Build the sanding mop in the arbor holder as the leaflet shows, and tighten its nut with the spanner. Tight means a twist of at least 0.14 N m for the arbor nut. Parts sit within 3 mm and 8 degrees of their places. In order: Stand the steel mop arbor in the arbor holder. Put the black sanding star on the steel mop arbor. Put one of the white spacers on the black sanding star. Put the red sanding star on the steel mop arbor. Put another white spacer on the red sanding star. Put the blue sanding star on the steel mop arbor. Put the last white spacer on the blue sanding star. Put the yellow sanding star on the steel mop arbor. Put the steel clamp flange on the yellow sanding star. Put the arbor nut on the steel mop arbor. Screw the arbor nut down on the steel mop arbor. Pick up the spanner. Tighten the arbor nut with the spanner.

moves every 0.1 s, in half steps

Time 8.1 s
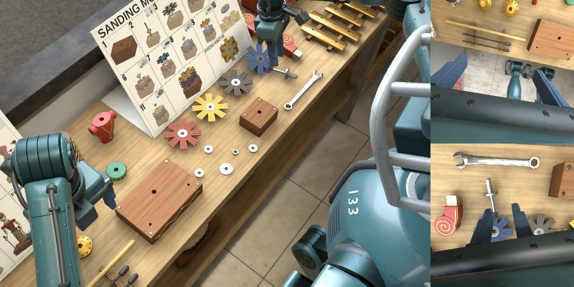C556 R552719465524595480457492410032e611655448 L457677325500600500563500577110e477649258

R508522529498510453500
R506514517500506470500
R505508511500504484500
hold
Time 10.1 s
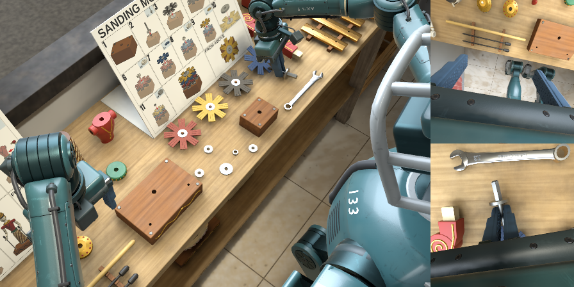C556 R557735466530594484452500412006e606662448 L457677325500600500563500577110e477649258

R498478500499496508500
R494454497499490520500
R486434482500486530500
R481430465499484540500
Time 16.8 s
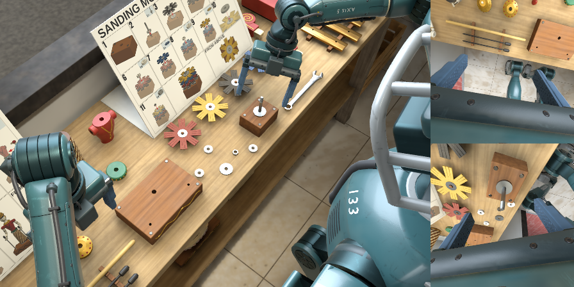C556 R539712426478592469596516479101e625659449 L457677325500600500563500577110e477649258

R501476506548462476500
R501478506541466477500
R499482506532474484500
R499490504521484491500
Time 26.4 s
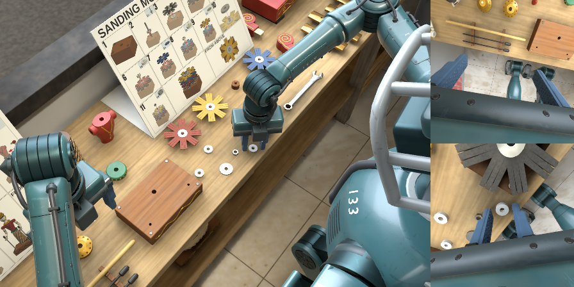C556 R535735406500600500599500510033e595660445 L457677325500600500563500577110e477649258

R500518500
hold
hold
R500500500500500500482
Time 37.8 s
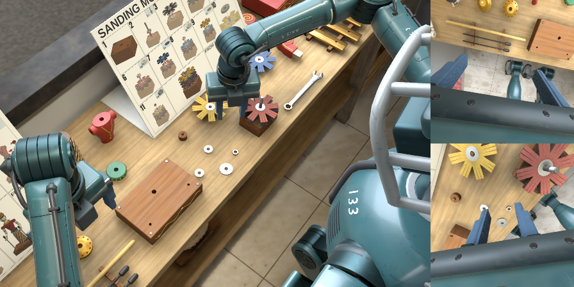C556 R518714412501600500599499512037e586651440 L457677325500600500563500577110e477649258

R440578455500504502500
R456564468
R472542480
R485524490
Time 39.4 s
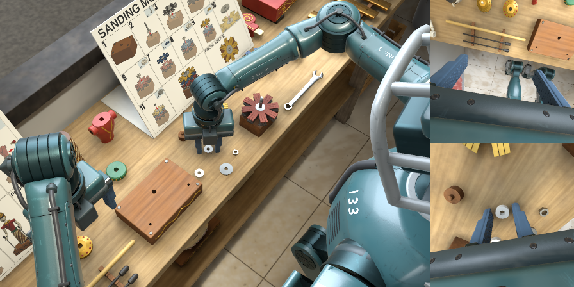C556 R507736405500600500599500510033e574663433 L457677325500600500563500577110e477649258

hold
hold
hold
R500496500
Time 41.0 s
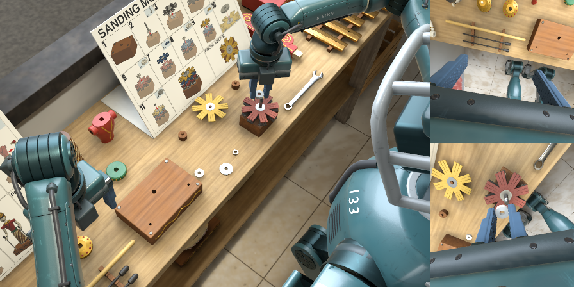C556 R538709425499600500600501510020e608650447 L457677325500600500563500577110e477649258

R514512512
R505506505
hold
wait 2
R500502500
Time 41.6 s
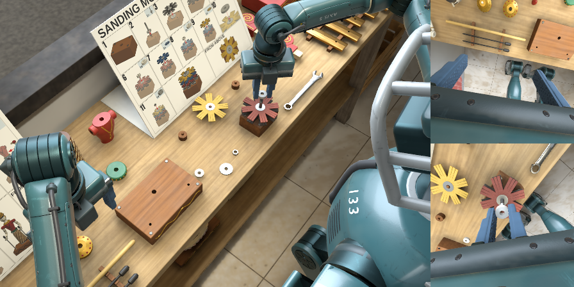C556 R539710427500600500600500510020e610651448 L457677325500600500563500577110e477649258

R502506500
R502510500
R500512500
R500512500
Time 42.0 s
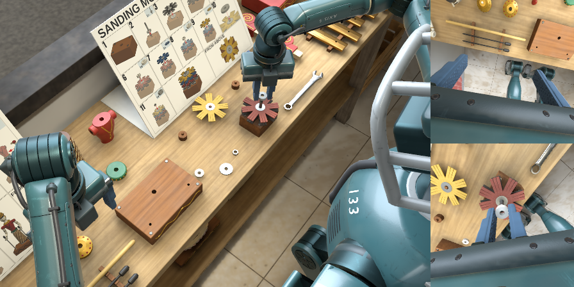C556 R539712427500600500600500510020e610652448 L457677325500600500563500577110e477649258

R500510500
R500508500
hold
hold
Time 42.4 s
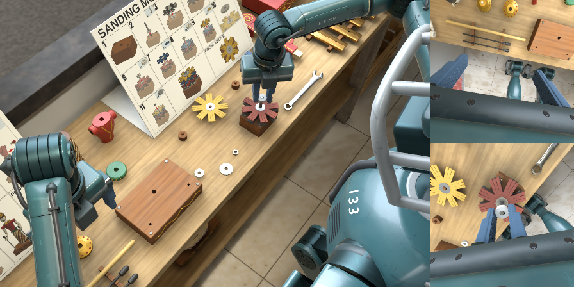C556 R539713427500600500600500510020e610653448 L457677325500600500563500577110e477649258

hold
R500514500e500500500
R500530500e496504499
R500536500
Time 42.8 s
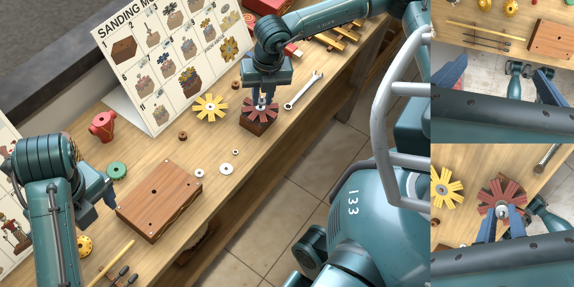C556 R539718427500600500600500510020e610653448 L457677325500600500563500577110e477649258

R500532498500500500515
R500520500500500500509
hold
R500500500
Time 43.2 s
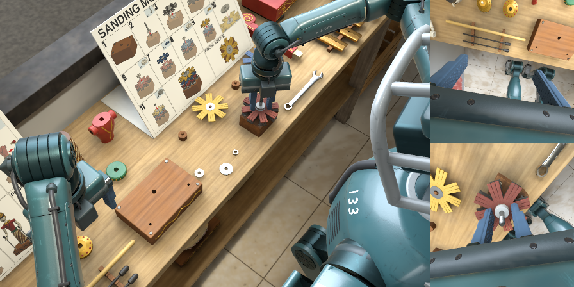C556 R539721427500600500600500510029e610655448 L457677325500600500563500577110e477649258

R500496500500500500540
R500480500500500500540
R500460502500500500540
R500444516500500500540
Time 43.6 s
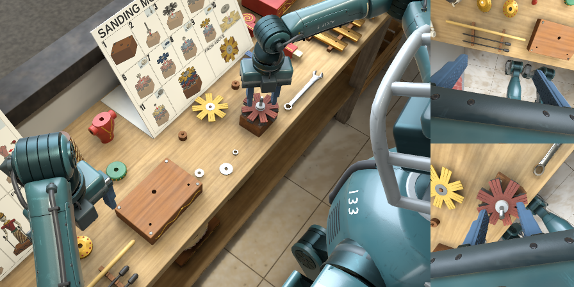C556 R539715427500600500600500510052e610653448 L457677325500600500563500577110e477649258

R501440538500500500540
R504460571500500500540
R505486598500500500536
R505504612
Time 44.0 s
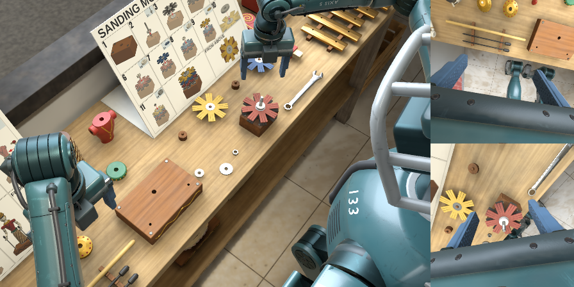C556 R540708444500600499600500510088e614652448 L457677325500600500563500577110e477649258

R507514612
R506530604e500512502
R507548598e494514501
R504560589
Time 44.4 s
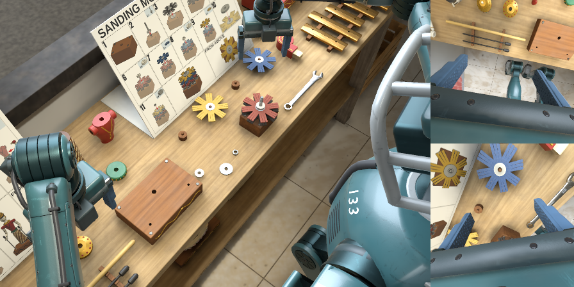C556 R542716466500600499600500510101e614655448 L457677325500600500563500577110e477649258

R504562577
R502550557
R501534535
R500518518
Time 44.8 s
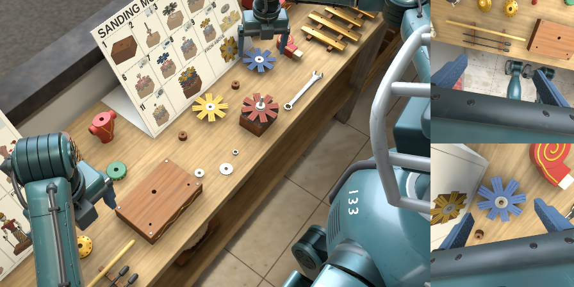C556 R543725477500600499600500510101e611660449 L457677325500600500563500577110e477649258

R499506508
R500502502
hold
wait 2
R498516498500504500500
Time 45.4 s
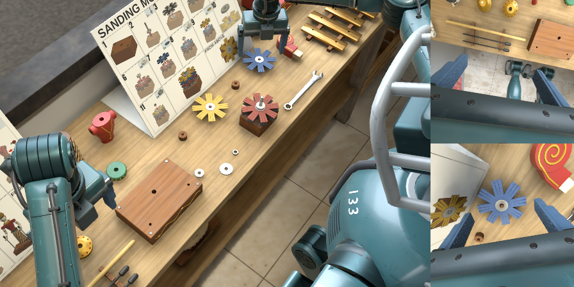C556 R543726477500600500600500510101e611660449 L457677325500600500563500577110e477649258

R498530498500506500500
R498536498
R498530500500502500483
R500518500
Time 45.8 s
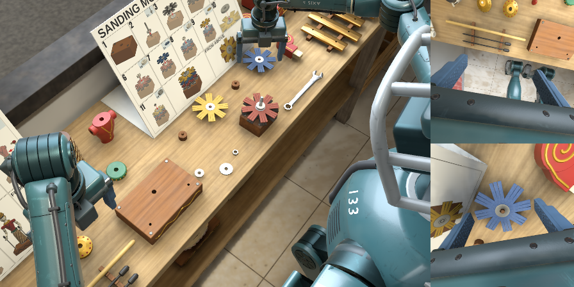C556 R542732477500600500600500507101e610663448 L457677325500600500563500577110e477649258

R500506500
hold
R500496500
R500476498500500500492
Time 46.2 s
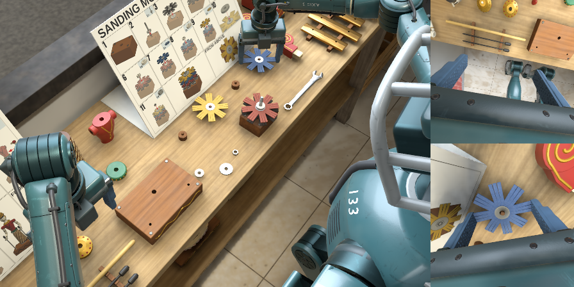C556 R542733477500600500600500507091e610664448 L457677325500600500563500577110e477649258

R499452492
R499428465500496500500
R497418435500494500500
R496418413500494500500
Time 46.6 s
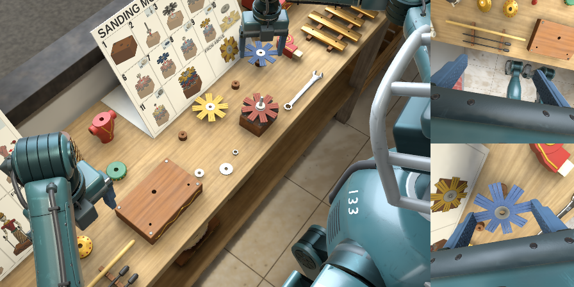C556 R542719469499600500600501509090e613658449 L457677325500600500563500577110e477649258

R495430400500494498500
R493454386500494498500e503470496
R493476378498492500500e492480497
R495492378498492500500e486486496
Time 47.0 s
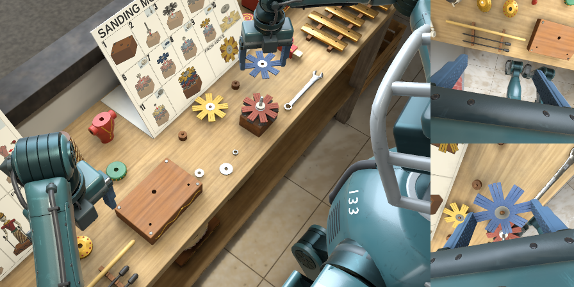C556 R540708446500600501599500514090e615652448 L457677325500600500563500577110e477649258

R496500384498494500500e476488495
R495510417498496500500
R497514449
R499514476498498500500
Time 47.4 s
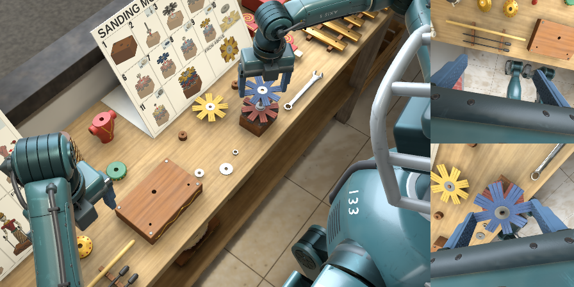C556 R539709429500600501599500517090e611651447 L457677325500600500563500577110e477649258

R499506490
hold
hold
hold
R500502500
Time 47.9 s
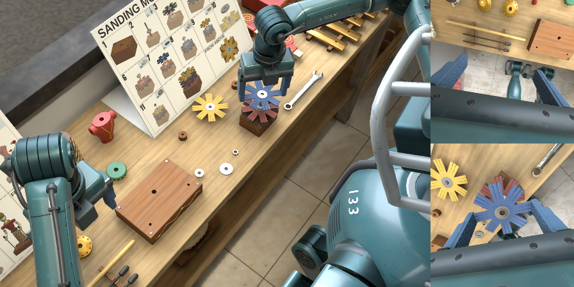C556 R539711427500600500598500518090e610651447 L457677325500600500563500577110e477649258

R500506500
R500510498
R500512498
R500512500
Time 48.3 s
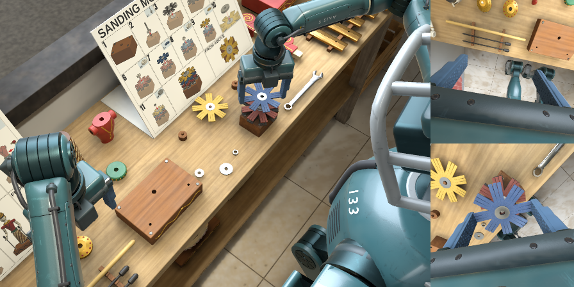C556 R539712426500600500598500518090e610652447 L457677325500600500563500577110e477649258

R500512500
R500516500
R500512500
R500510500
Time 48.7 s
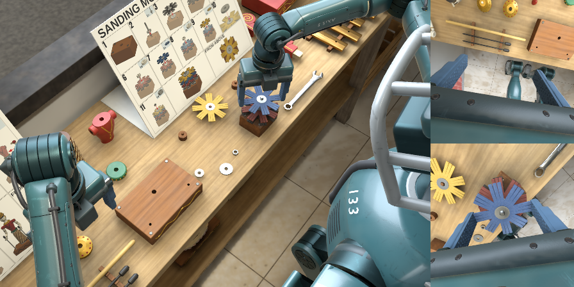C556 R539715426500600500598500518090e610653448 L457677325500600500563500577110e477649258

R500510500
R500510500
R500510500
R500512500
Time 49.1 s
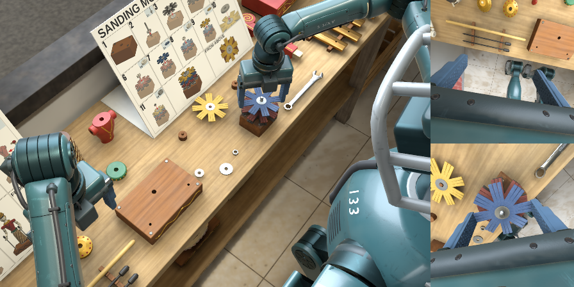C556 R539717426500600500598500518090e610653448 L457677325500600500563500577110e477649258

R500518500
R500512500
R500508500
R500508500
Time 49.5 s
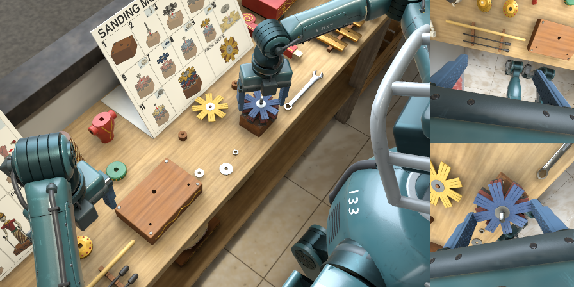C556 R539719426500600500598500518090e610655448 L457677325500600500563500577110e477649258

hold
hold
R500500500500500500514
R500500500500500500509
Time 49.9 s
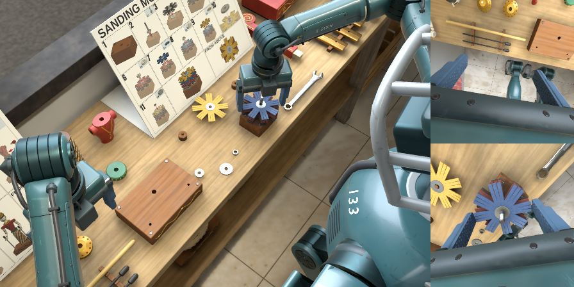C556 R539720426500600500598500518095e610655448 L457677325500600500563500577110e477649258

hold
hold
R500496500
R500476500
R495454495500502500460
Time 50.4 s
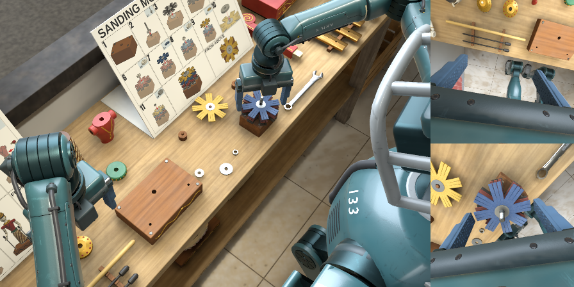C556 R539719426500600500598500518099e610654448 L457677325500600500563500577110e477649258

R473448474500506500460
R451456449500512500460
R429480426500516500460e413478472
R419508414500518500460e396488462
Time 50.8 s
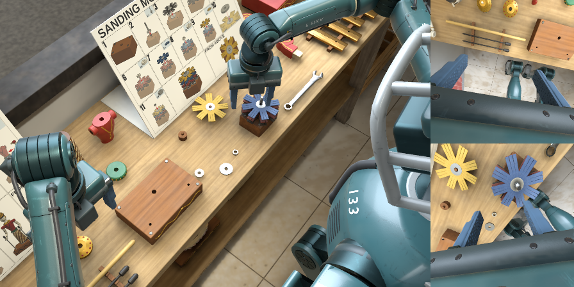C556 R529709417500600500600500510064e598649444 L457677325500600500563500577110e477649258

R419538414500522500500e397508458
R425560417500524500500e403524454
R428570421500524502500e410532449
R433568430500520502500
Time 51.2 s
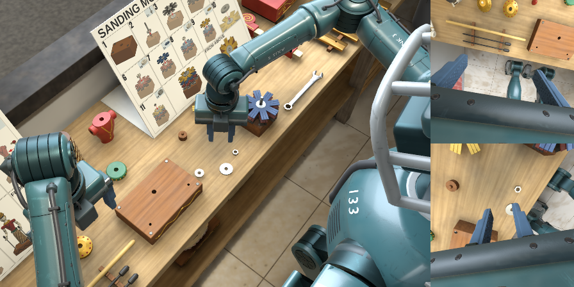C556 R512720399501600500600499493033e576653434 L457677325500600500563500577110e477649258

R449554447500516502500
R466536465500510502500
R482520483500506502500
R493508493
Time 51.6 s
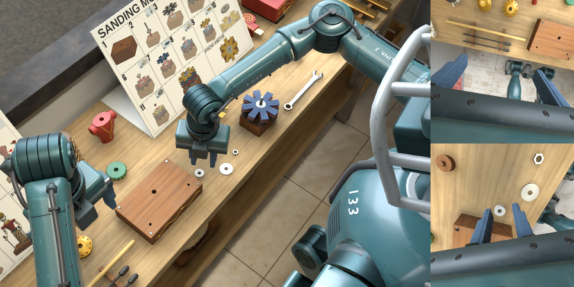C556 R504728391500600500599500484033e567658427 L457677325500600500563500577110e477649258

hold
hold
hold
R495516493
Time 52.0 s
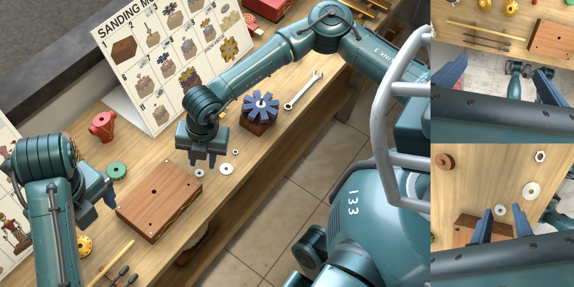C556 R504729390500600500599500484033e567658427 L457677325500600500563500577110e477649258

R490530486
R490536486
R493532493
R496520497
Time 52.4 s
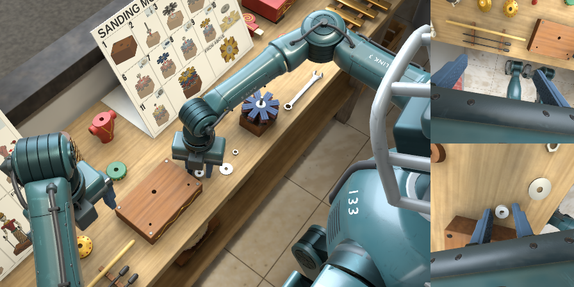C556 R502736388500600500599500484033e564662424 L457677325500600500563500577110e477649258

hold
hold
R500500500500500500482
hold
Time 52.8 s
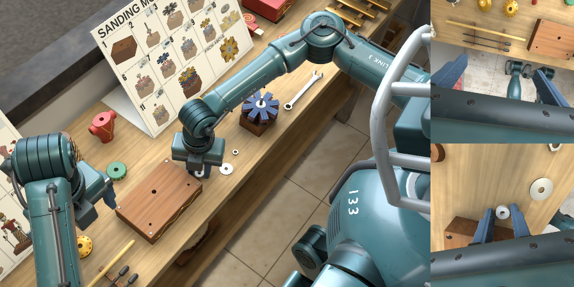C556 R502736388500600500599500484023e564663424 L457677325500600500563500577110e477649258

hold
hold
R500496500
R502480500500500500493
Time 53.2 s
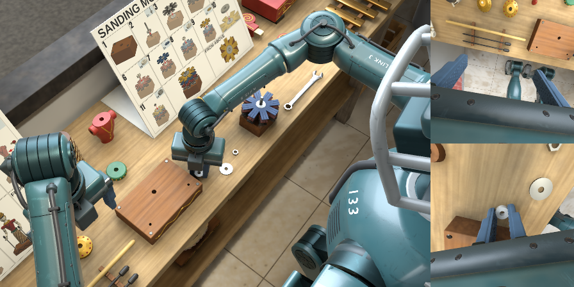C556 R502736388500600500599500484019e564663424 L457677325500600500563500577110e477649258

R505462505500498500504
R521444523500496500500
R539434542500492500500
R553432558500488500500
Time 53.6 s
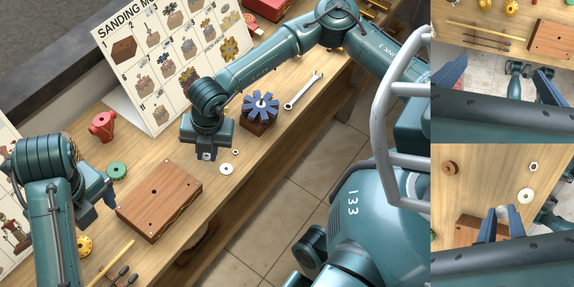C556 R508723394499600500599501488019e570656429 L457677325500600500563500577110e477649258

R560434565500486498500
R563440569500486498500
R567444572500484498500
R570458576500486498500e589478541
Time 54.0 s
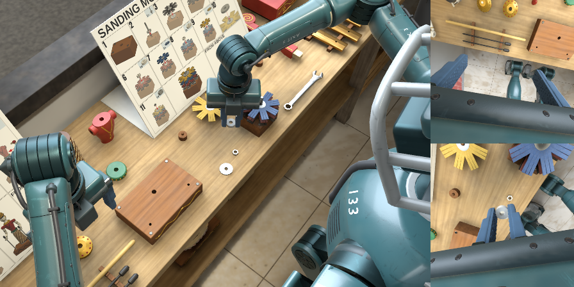C556 R522710409499600500600501500019e587650440 L457677325500600500563500577110e477649258

R572472579500488498500
R571488574500488498500
R565498570500486498500
R548508551500490498500
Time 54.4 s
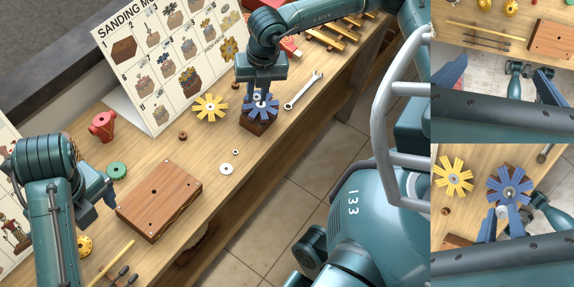C556 R537708424499600500600501509019e606650446 L457677325500600500563500577110e477649258

R526514528
R512512514500498500500
R505506507
R502502502500500500500
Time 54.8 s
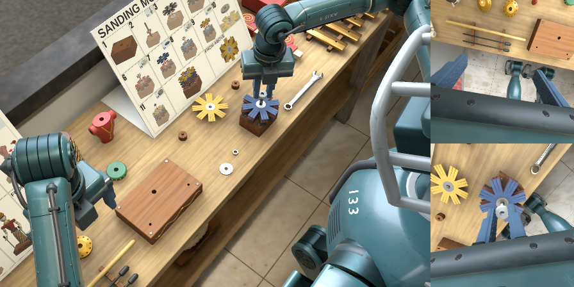C556 R539710427500600500599500510019e611651447 L457677325500600500563500577110e477649258

hold
hold
R500502500
R500506500
R500510498
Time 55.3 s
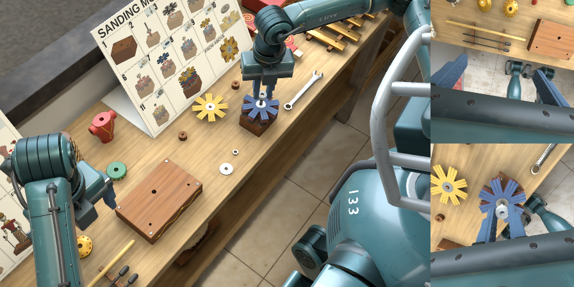C556 R539711427500600500599500510019e610652448 L457677325500600500563500577110e477649258

R500510500
R500510500
R500510500
R500512500
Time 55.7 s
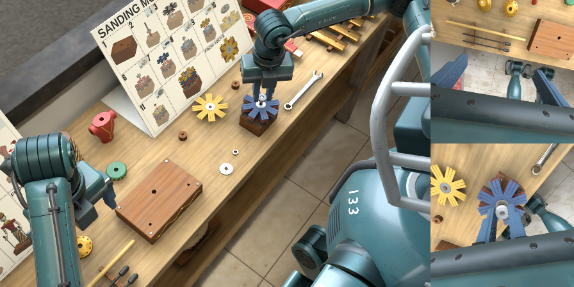C556 R539713427500600500599500510019e610652448 L457677325500600500563500577110e477649258

R500512500
R500510500
R500510500
R500510500
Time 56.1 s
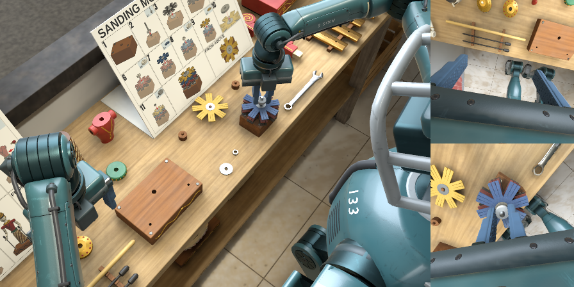C556 R539716427500600500600500510019e610654448 L457677325500600500563500577110e477649258

R500510500
R500510500
R500512500
hold
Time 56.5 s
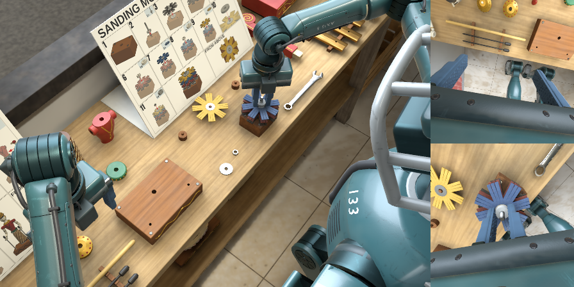C556 R539718427500600500600500510019e610655448 L457677325500600500563500577110e477649258

R500504500
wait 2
R500500500500500500514
R500500500500500500510
hold
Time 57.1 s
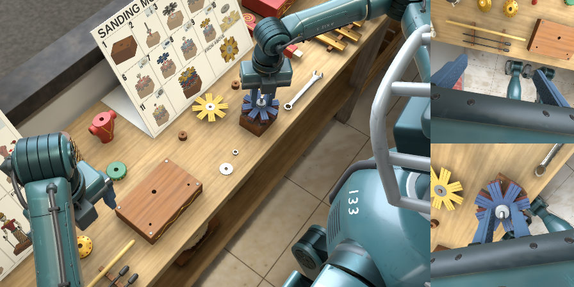C556 R539718427500600500599500510029e610655448 L457677325500600500563500577110e477649258

hold
R500488500500500500540
R498464500500500500540e502480498
R475452507500500500540e483476494
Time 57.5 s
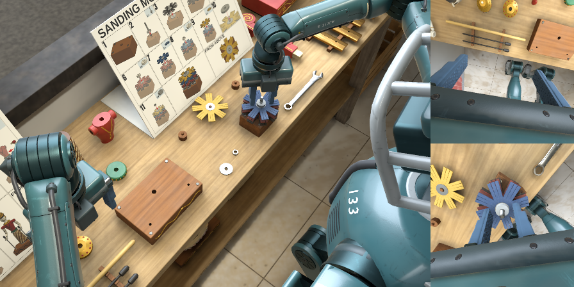C556 R539715427500600500600500510039e610653448 L457677325500600500563500577110e477649258

R435458517500500500540e444476484
R402478525500500500540
R385494529500500500540
R394526526500500500536
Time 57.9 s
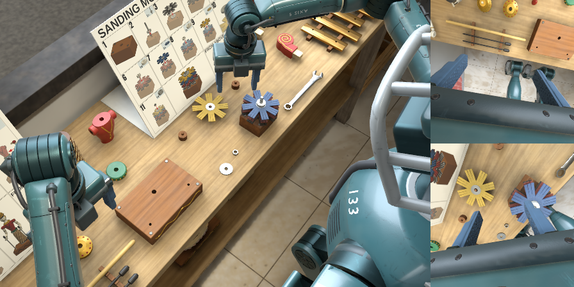C556 R521709432500600500600500510075e594651443 L457677325500600500563500577110e477649258

R416566521
R448582513
R477570507
R494546503
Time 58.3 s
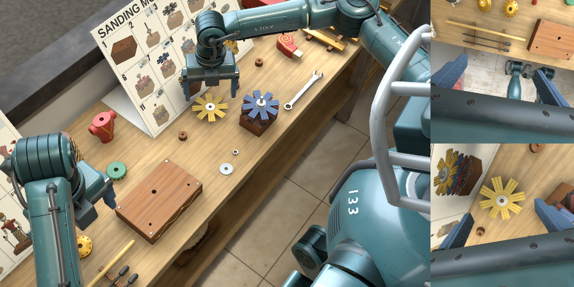C556 R508723435500600499600500510102e582659438 L457677325500600500563500577110e477649258

R500522502
R498508500
hold
hold
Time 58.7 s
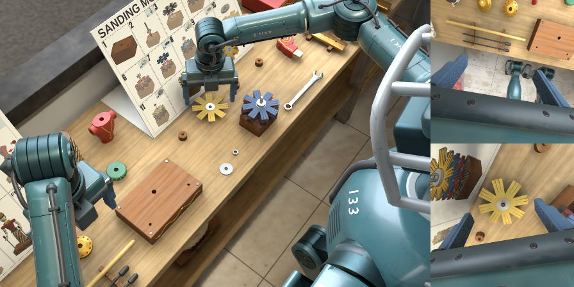C556 R508726435500600500600500510102e582660438 L457677325500600500563500577110e477649258

hold
R502516500
R502532500
R502536500
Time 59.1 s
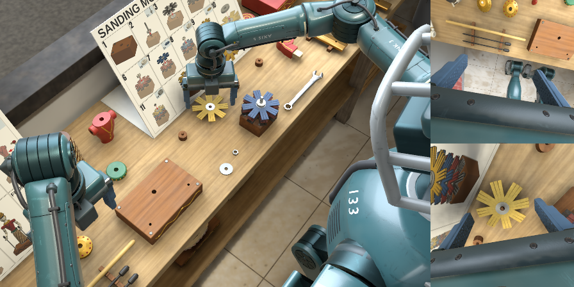C556 R508730435500600500600500510102e582662438 L457677325500600500563500577110e477649258

R500530500
R500518500
hold
hold
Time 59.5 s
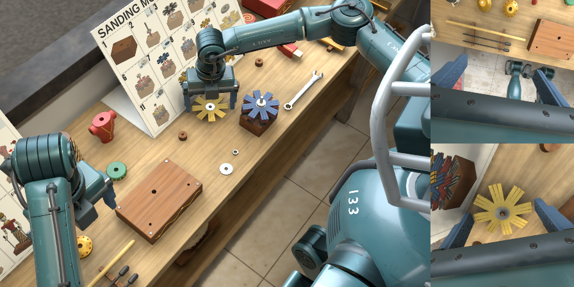C556 R508733435500600500600500510102e581664438 L457677325500600500563500577110e477649258

R500498498500500500483
hold
R500500500
hold
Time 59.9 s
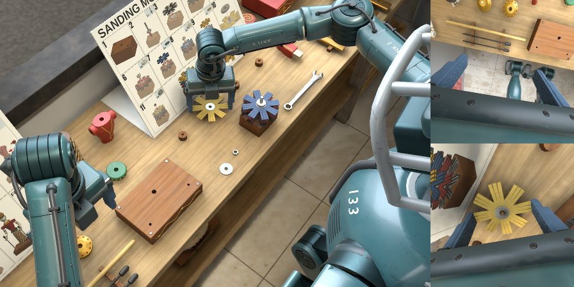C556 R508733435500600500600500510091e581664438 L457677325500600500563500577110e477649258

R500498500
R500482500
R500460500500500500492
R500432500
